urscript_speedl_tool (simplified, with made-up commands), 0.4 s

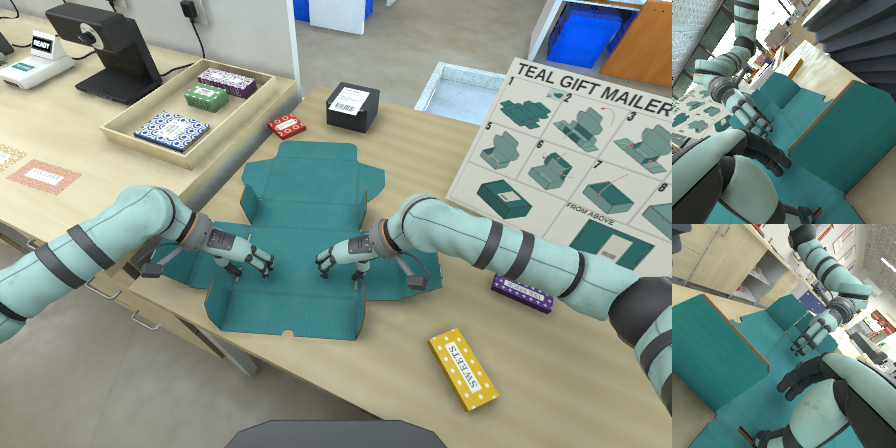R 9 528 281, -17 99 1, -98 -17 7, 43, tips 12 12 104, 18 68 105, 3 68 105. L -161 529 286, 17 99 -1, -98 17 7, 43, tips 12 -12 104, 18 -67 105, 4 -68 105. Base. Head 0 45. Camera 546, 0 80 60, 100 0 0

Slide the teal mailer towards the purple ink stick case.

right: speedl(in_tool([-0.005, -0.080, -0.014, 0.00, 0.01, -0.06]), a=5)
right: rq_move(111)
right: set_thumb([0.000, -0.003, 0.001])
right: set_index([0.000, 0.000, 0.000])
right: set_middle([0.000, 0.000, 0.000])
left: speedl(in_tool([0.004, -0.081, 0.016, 0.01, -0.02, -0.06]), a=5)
left: rq_move(149)
left: set_thumb([0.000, 0.000, 0.000])
left: set_index([0.000, 0.000, 0.000])
left: set_middle([0.000, 0.000, 0.000])
set_base([0.000, 0.000, 0.000])
set_head([0.00, 0.00])
